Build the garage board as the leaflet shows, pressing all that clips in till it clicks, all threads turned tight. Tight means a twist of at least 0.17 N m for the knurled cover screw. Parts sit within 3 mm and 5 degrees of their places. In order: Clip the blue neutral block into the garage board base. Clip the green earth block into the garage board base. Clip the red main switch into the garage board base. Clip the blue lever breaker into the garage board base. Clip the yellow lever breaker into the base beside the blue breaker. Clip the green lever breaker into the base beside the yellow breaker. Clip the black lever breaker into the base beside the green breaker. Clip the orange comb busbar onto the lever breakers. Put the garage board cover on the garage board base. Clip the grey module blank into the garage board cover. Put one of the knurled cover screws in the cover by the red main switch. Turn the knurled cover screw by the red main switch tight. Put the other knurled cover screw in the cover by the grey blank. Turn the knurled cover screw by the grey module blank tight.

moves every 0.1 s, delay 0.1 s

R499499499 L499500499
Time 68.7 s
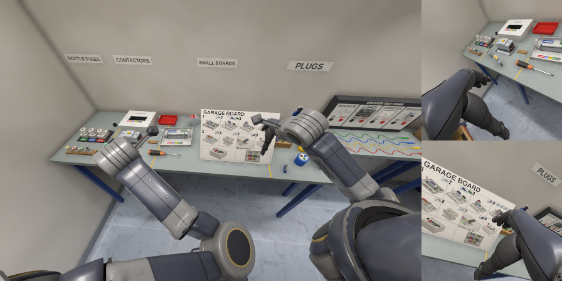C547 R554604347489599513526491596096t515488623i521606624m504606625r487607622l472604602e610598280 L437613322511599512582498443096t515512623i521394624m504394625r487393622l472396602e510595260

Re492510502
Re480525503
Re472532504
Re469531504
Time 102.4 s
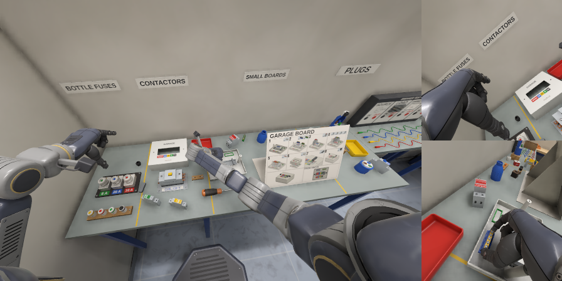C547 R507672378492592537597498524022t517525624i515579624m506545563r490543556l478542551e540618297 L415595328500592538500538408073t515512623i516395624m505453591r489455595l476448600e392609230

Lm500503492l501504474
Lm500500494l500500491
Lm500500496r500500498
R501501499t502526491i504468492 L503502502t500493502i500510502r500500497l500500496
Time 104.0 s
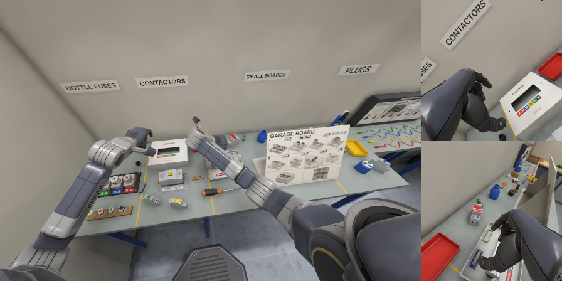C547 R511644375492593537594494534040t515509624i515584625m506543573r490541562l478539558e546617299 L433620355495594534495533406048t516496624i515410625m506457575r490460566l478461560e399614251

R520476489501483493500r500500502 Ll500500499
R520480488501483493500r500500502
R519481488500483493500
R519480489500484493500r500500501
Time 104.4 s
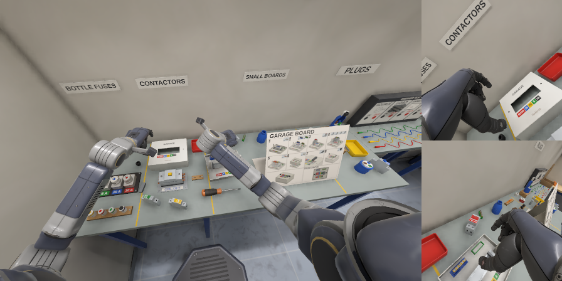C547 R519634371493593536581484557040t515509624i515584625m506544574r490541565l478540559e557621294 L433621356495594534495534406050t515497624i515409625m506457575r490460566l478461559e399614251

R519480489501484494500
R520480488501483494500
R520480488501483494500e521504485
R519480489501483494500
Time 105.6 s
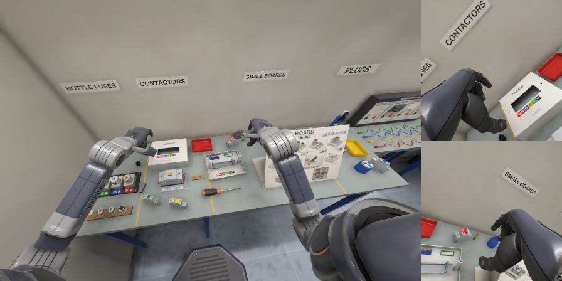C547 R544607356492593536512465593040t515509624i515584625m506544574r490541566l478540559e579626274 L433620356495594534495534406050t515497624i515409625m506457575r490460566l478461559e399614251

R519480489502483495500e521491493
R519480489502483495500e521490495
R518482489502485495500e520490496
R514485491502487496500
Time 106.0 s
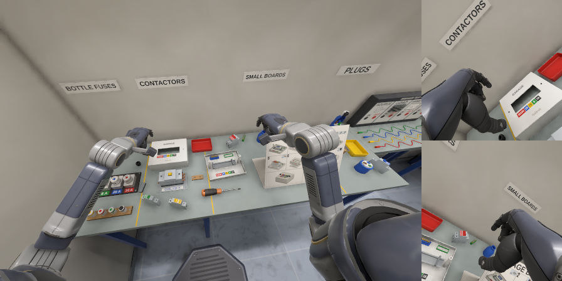C547 R552599352490592537486462591040t515509624i515584625m506544574r490541566l478540559e588623270 L433621356495594534495534406050t515497624i515409625m506457575r490460566l478461559e399614251

R510489493501490498500
R506493495500494499500
R502496497500497499500
hold
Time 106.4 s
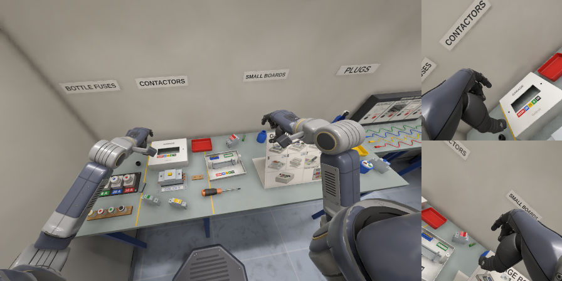C547 R556594350489592537472461588040t515509624i515584625m506544574r490541566l478540559e594619269 L433620356495594534495534406050t515497624i515409625m506457575r490460566l478461559e399614252

R500500499
hold
B500497498
B500486490
B500471479
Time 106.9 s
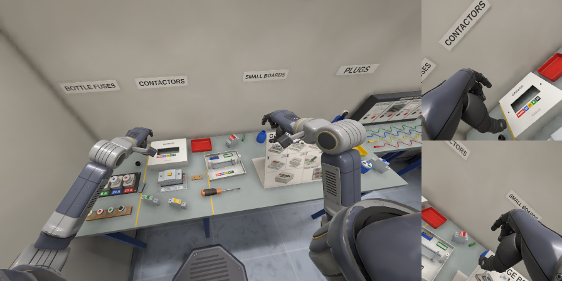C547 R556594350489592537472462588040t515509624i515584625m506544574r490541566l478540559e595620270 L433621356495594534495534406050t515497624i515409625m506457575r490460566l478461559e399614251

B499458470
L510498500500501501500 B499452465
L506498499 B499451464
B499457469
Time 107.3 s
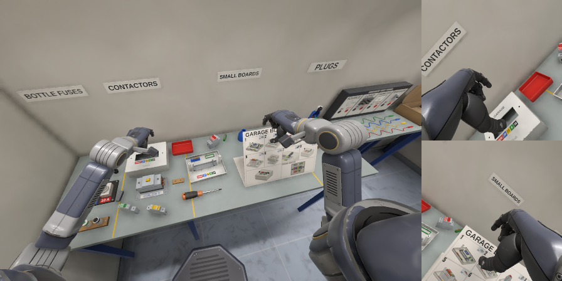C547 R556595350488592537473462588040t515509624i515584625m506544574r490541566l478540559e593620268 L433620355495594534494534406050t515497624i515409625m506457575r490460566l478461559e397614251

B499469477
B499486488
B504494494
B513490490
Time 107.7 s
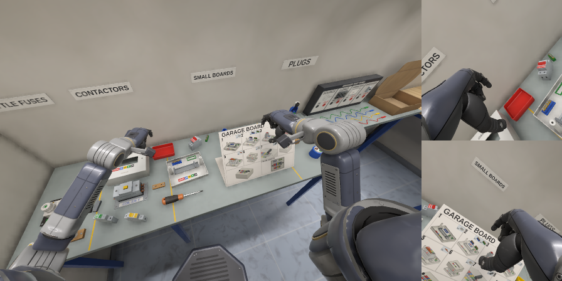C547 R554595350488592537472461588040t515509624i515584625m506544574r490541566l478540559e591619269 L431620355495594534494534406050t515497624i515409625m506457575r490460566l478461559e396614250

B525478481
B534468473
B539462468
B540461467
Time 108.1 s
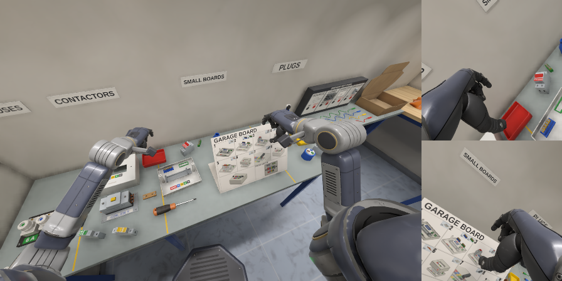C547 R557594350489592537472461588040t515509624i515584625m506544574r490541566l478540559e594620269 L434621356496594534494534406050t515497624i515409625m506457575r490460566l478461559e399614249

B536464470
B528472477
B517483485
hold
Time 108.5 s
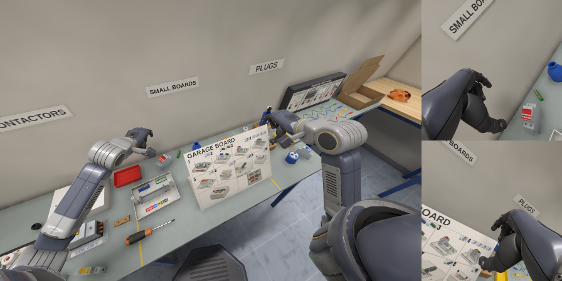C548 R555595349488592536472462588040t515509624i515584625m506544574r490541566l478540559e592619266 L432621354495594534494533406050t515497624i515409625m506457575r490460566l478461559e396614247

hold
hold
hold
hold
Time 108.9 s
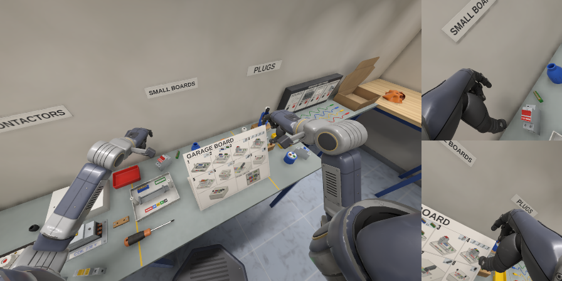C547 R556594350489592537472461588040t515509624i515584625m506544574r490541566l478540559e595620270 L433620356496594534494534406050t515497624i515409625m506457575r490460566l478461559e399614252

hold
hold
hold
hold
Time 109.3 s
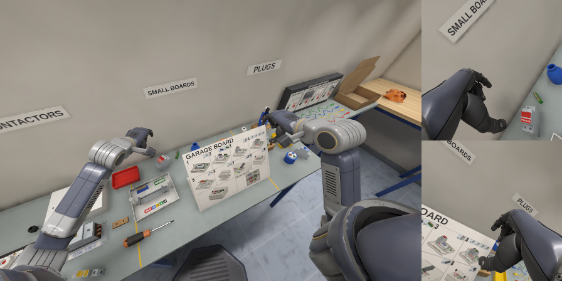C547 R556595350489592537472462588040t515509624i515584625m506544574r490541566l478540559e594619269 L433620356495594534494534406050t515497624i515409625m506457575r490460566l478461559e398614251

hold
L504506506
L509514515500501500500
L515522523499502499500
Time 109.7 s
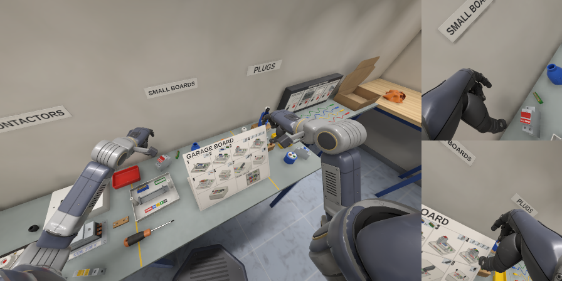C547 R556595350489592537472461588040t515509624i515584625m506544574r490541566l478540559e594620270 L435623359496594534494534406050t515497624i515409625m506457575r490460566l478461559e400615254

L518527529498502500500
L521530532494501502500
L521531534489500504500
L519530532485499506500e514475554
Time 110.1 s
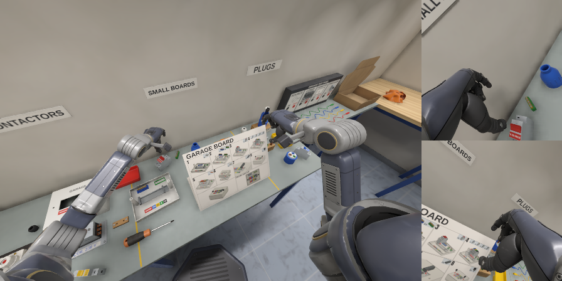C547 R556595350489592537472461588040t515509624i515584625m506544574r490541566l478540559e594620269 L442635371495596527491526404050t515497624i515409625m506457575r490460566l478461559e403613263

L517528528484498506500
L514534522486499505500
L511542516490499504500
L506543508495499503500
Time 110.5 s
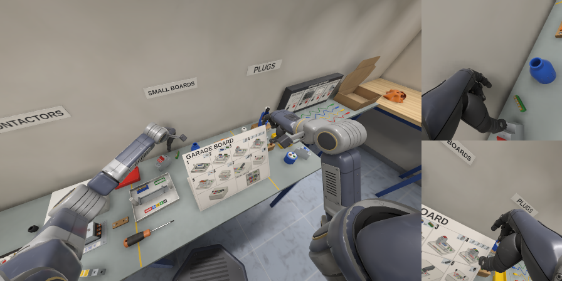C547 R556595350489592537472462588040t515509624i515584625m506544574r490541566l478540559e594620269 L449650381487599504492503400050t515497624i515409625m506457575r490460566l478461559e411604283

L501540502e513505504
L499533499500500500500
L499523498
L499512498
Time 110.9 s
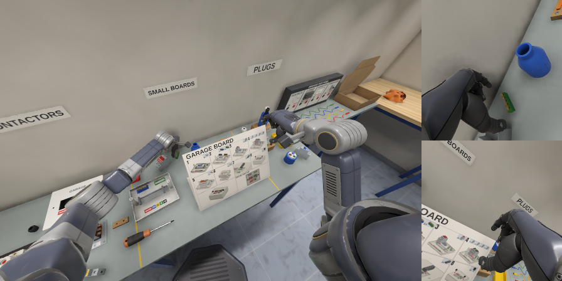C547 R556595349489592537472461588040t515509624i515584625m506544574r490541566l478540559e594620269 L450666383485599501492499400050t515497624i515409625m506457575r490460566l478461559e418605287

hold
L500499499
hold
L500500499t500494500i500504500
L501506501
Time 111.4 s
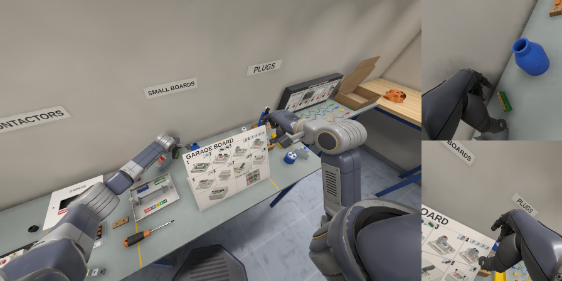C547 R556595350489592537472461588040t515509624i515584625m506544574r490541566l478540559e594620269 L449668383485599501492500400050t515497624i515409625m506457575r490460566l478461559e419606286

L501513502500501500500t500494500i500504500
L500515501t500494500i500505500
L500512500
L500507499t500495500i500505500
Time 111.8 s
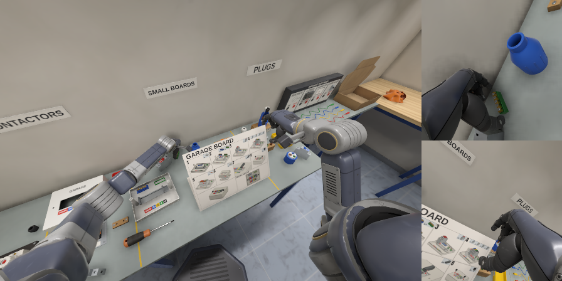C547 R556595350489592537472462588040t515509624i515584625m506544574r490541566l478540559e594620269 L450674384485599501492500400039t515490624i515415625m506457575r490460566l478461559e421607287

Li500505500
Lt500497500i500505500
Lt500497500i500505500
Lt500496500i500505500
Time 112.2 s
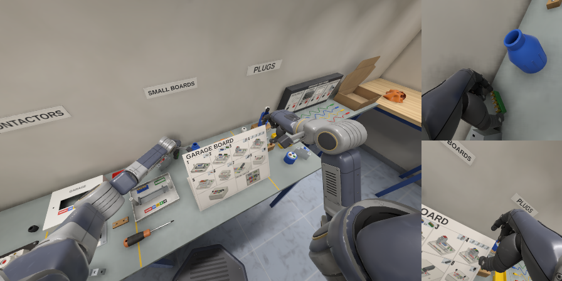C547 R556595350489592537472461588040t515509624i515584625m506544574r490541566l478540559e594620269 L450675384485599501492500400032t515485624i515421625m506457575r490460566l478461559e422607287

Li500505500
Lt500501500i500501500
Lt500496500i500505499m500500499r500500499
Lt500493500i501507499m500500497r500500497l501500498
hold
L499497498t501492499i501507499m500500497r500500497l501500497
L499489499i501508499m500500497r500500497
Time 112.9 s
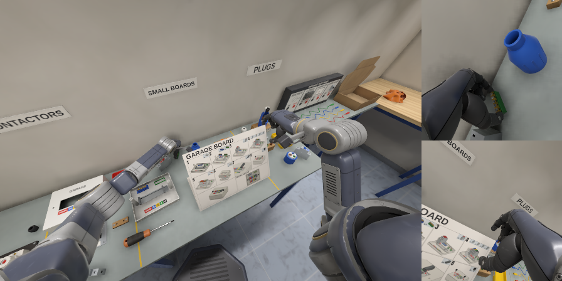C547 R556595350489592537472461588040t515509624i515584625m506544574r490541566l478540559e594620269 L450675384485599501492500400028t515483625i515425625m506457572r490460564l479461558e422607287

L500478499t500492499m500500497l500499498
L500464499t500491499i500509499m500500497r499499498l500499498
L499454498t500490499i500510499m500500497r499499498e487488503
L497448495500503499500t501488498i501512498m500500497r500499498l500499498e482485502
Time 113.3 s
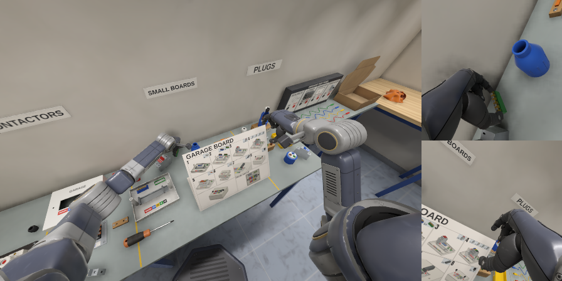C547 R556595350489592537472462588040t515509624i515584625m506544574r490541566l478540559e594620269 L450666384485599501492500400027t515482624i515425625m506456569r490460561l479460555e419606287

L496450489500506499500t501487498i502514498m500500497r500499497e480487498
L493462480500511500500t501485497i502515497l500499498
L490477473500517500500m500499498r500499498l500500498
L488490469500519500500
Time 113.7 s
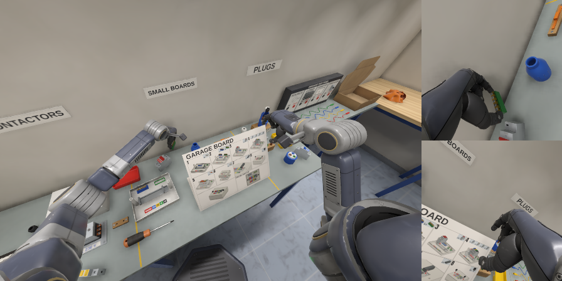C547 R556595350489592537472461588040t515509624i515584625m506544574r490541566l478540559e594620269 L448646379485599503482501402026t515482624i515426625m506456565r490458558l478459553e410602285

L488496468500519500500m500499498r500499498l500500499
L488499468499519500500
L488500469499519500500e482502474
L489501469499519500500
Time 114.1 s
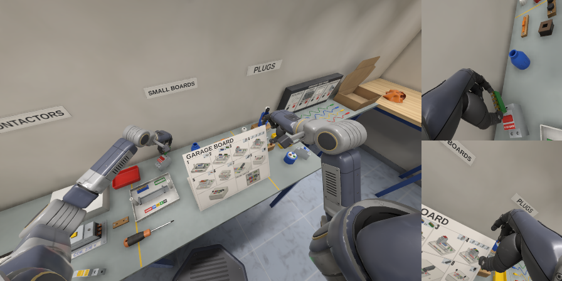C547 R556595350489592537472461588040t515509624i515584625m506544574r490541566l478540559e594620269 L443643366487599507455501411026t515482624i515426625m506455563r490457556l478459551e401605272

L489501469500519500500
L488500469500519499500
L488501469499519500500
L488506469499519500500
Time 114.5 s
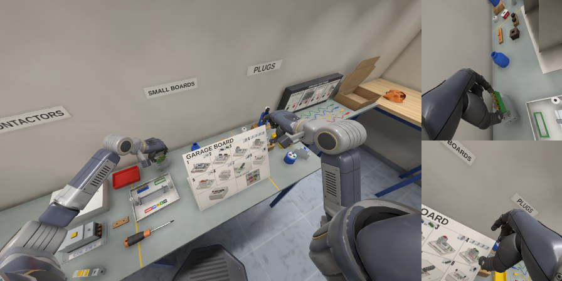C547 R556595350489592537472462588040t515509624i515584625m506544574r490541566l478540559e594620269 L438643353489599511431501427026t515482624i515426625m506455563r490457556l478459551e395606260

L489515471500519500500
L492529478500514500500e501508482
L494540486499509500500
L497544493
